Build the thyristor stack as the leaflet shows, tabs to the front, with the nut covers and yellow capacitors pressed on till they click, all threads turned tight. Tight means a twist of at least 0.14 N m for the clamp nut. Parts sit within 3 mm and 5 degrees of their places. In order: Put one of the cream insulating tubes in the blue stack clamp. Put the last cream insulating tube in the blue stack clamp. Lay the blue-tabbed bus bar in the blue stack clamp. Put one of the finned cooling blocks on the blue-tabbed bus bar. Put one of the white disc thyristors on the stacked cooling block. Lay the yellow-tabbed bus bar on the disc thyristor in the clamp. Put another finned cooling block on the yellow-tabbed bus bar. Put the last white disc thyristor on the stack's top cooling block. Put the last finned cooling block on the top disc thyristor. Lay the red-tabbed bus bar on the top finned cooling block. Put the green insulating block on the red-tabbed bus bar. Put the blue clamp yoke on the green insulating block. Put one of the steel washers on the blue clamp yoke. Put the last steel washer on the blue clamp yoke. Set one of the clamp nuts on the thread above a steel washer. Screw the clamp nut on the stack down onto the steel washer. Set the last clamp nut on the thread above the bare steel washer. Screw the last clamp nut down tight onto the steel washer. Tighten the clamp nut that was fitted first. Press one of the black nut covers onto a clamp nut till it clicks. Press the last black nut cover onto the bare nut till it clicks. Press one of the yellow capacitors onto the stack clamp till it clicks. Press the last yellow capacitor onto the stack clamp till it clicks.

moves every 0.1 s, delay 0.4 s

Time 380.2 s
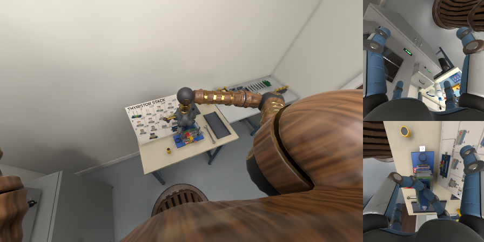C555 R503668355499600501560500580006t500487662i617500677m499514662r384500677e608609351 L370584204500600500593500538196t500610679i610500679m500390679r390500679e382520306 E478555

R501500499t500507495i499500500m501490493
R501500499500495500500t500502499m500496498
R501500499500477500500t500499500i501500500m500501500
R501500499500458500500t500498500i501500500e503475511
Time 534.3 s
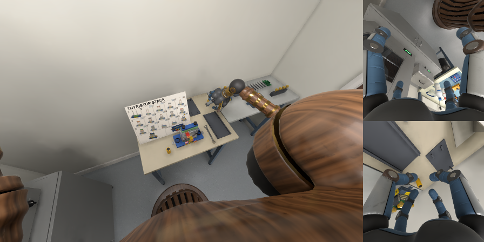C555 R560672416473587541467452581048t500466679i535500679m500534679r466500679e640620303 L369583204500600500593500538196t500610679i610500679m500390679r390500679e382519306 E478555

R512513521501515512500
R510514521500515512500
R508515520500515512500
R504515519500514512500
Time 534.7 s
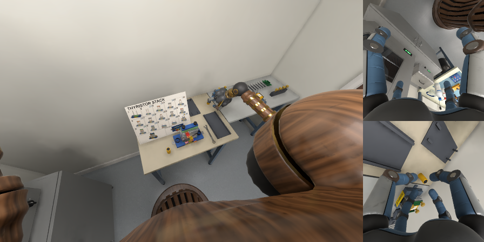C555 R566678426470582548496449586048t500466679i535500679m500534679r466500679e635629300 L369583204500600500593500538196t500610679i610500679m500390679r390500679e382519306 E478555

R501515516500512511500
R499509509501507506500
hold
hold
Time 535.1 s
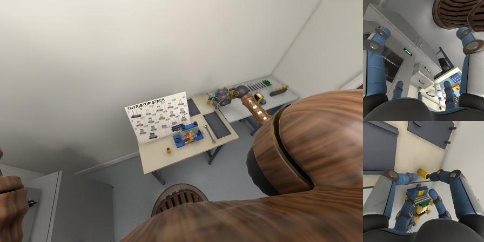C555 R570685436466577554524452584048t500466679i535500679m500534679r466500679e628638299 L369583204500600500593500538196t500610679i610500679m500390679r390500679e382519306 E478555

R499498498500500500500
hold
R499501500
R494511507e495500509
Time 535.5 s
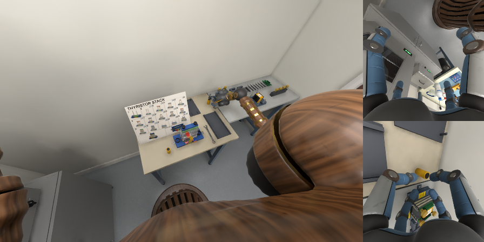C555 R570687438465575557532453582048t500466679i535500679m500534679r466500679e625641299 L370583204500600500593500538196t500610679i610500679m500390679r390500679e382519306 E478555

R489521515501500500500e490502516
R487525519e486503519
R488524518e486503519
R491517512
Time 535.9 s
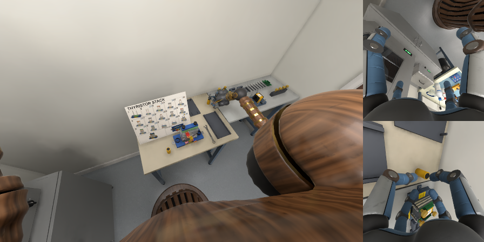C555 R569690440465575556532453582048t500466679i535500679m500534679r466500679e624641300 L369583204500600500593500538196t500610679i610500679m500390679r390500679e382519306 E478555

R494510506
R497503502
hold
hold
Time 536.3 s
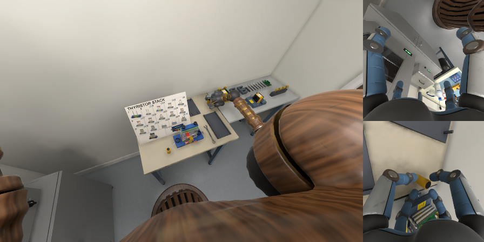C555 R564700447465575557532453582048t500466679i535500679m500534679r466500679e619642307 L370583204500600500593500538196t500610679i610500679m500390679r390500679e382519305 E478555

hold
Rt500502500i498500500m500497500r503500500
Rt500505500i496500500m500495500r505500500
Ri496500500m500495500
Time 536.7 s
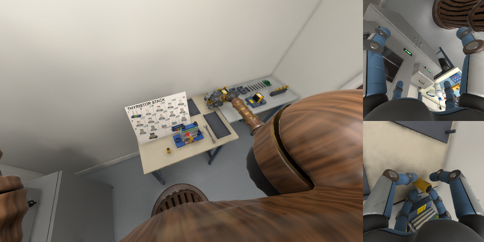C555 R563701448465574557532453582048t500466679i535500679m500534679r466500679e618643308 L370583204500600500593500538196t500610679i610500679m500390679r390500679e382519306 E478555

Rt500505500i496500500m500494500r505500500
Rt500505500i495500500m500494500r505500500
Rt500505500m500494500r505500500
Rt500505500i495500500m500494500r505500500
Rt500499500i495500500m500499499r505500500
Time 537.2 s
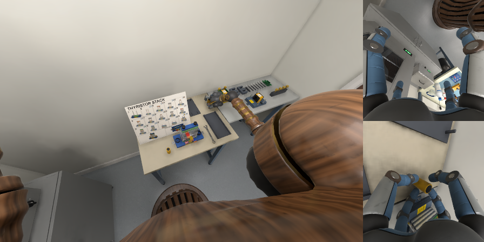C555 R563701448465574557532453582038t500471679i531500679m500529679r471500679e618643308 L370583204500600500593500538196t500610679i610500679m500390679r390500679e382519306 E478555

Rt500499500i495500500r501500500
Rt500504498i497500498m499493497r505500497
Rt500509496i491500494m499486494r511500494
Rt500512494i485500491m500481491r517500491
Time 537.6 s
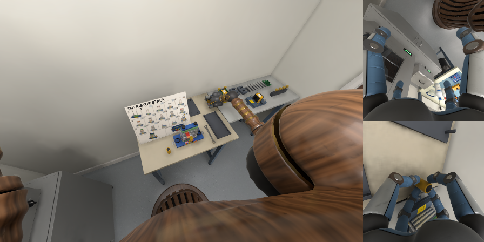C555 R563701448465574557532453582030t500475679i526500679m501525680r475500680e618643308 L370583204500600500593500538196t500610679i610500679m500390679r390500679e382519306 E478555

R499497499t500512494r517500491
R499486496499497499500i487501494
R497475492498493497500i487502494
R494473483498489495500r516499492
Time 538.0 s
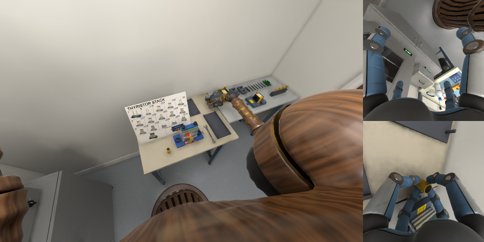C555 R563701448465574557532453582027t500476678i523499677m500522679r477500679e618643308 L370583204500600500593500538196t500610679i610500679m500390679r390500679e382519306 E478555

R491479473497486494500e518481503
R489485468496484494500e518481501
R488489467496484494500e515484501
R487492466497484495500e512488499
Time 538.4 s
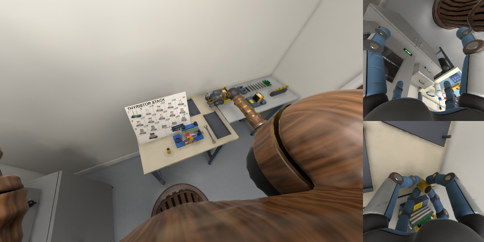C555 R562693444463577552522453585026t500476678i523499677m500522678r477500679e622638309 L370583204500600500593500538196t500610679i610500679m500390679r390500679e382519305 E478555

R488494466497484496500e511489499
R488495465496483497500
R487497465496483497500
R487497465497483497500
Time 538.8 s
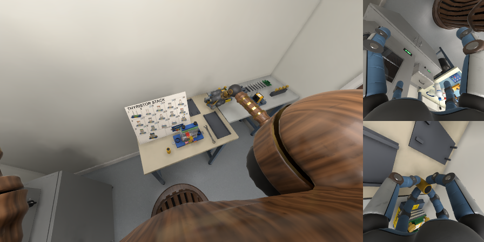C555 R557689430460583540498456590026t500476678i523499677m500522678r477500679e629632308 L370583204500600500593500538196t500610679i610500679m500390679r390500679e382519306 E478555

R487498465497483498500
R488499465497483499500i488502495r516498492
R487499465497483499500e506491500
R487500465497483500500e505491501
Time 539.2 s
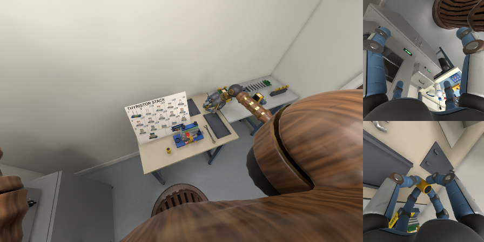C555 R552687415456586526474460588026t500476678i523499677m500522678r477500679e633628306 L370583204500600500593500538196t500610679i610500679m500390679r390500679e382519306 E478555

R487500465498482500500
R487500465498483501500
R487501465498483502500
R488502466498483502500
